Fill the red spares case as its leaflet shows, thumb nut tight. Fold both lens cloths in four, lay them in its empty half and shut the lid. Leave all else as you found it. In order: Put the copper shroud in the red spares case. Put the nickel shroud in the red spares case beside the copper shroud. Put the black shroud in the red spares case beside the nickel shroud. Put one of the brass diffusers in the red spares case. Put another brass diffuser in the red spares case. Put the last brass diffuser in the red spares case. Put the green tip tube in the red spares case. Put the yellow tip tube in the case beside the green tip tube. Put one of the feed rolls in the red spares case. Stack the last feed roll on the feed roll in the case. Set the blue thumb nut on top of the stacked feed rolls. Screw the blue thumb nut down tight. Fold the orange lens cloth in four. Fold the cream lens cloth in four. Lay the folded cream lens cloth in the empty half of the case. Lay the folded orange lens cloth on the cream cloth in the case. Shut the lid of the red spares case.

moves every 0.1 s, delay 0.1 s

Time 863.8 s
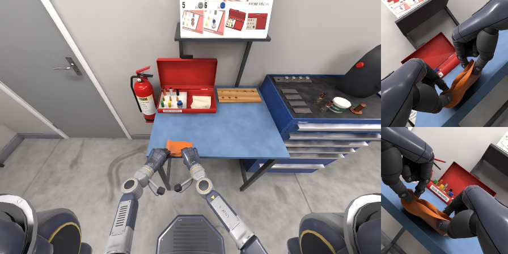C552 R489668332474576560470435570000t516540625i516556626m506545563r490543556l478542551e554632220 L469667330529575559467566432000t516460624i516445625m506456567r490458560l479459554e451628209 E500552

R501495499
L500498500501500500500
hold
hold
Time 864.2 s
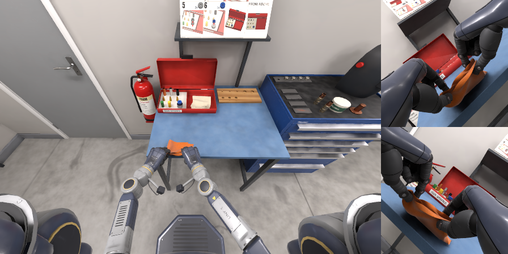C552 R489666332472574561469433568000t516540625i516556626m506545563r490543556l478542551e555632220 L469666330529575560467567433000t516460624i516445625m506456567r490458560l479459554e451628209 E500552

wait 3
R500499499
hold
hold
R500493501501500501500 L501493501501500499500
R501488504502499501500 L501486503502501499500
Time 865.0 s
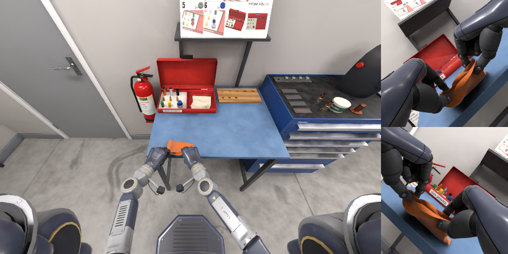C552 R489666332472574561469433568000t516540625i516556626m506545563r490543556l478542551e555632220 L469666330529574560468567433000t516460624i516445625m506456567r490458560l479459554e451628209 E500552

R501486505503499501500 L501483504502501499500
R501486505503499501500 L501484504502501499500
R501486505503499501500 L501483505503501498500
R501486505503499501500 L501483505503501498500
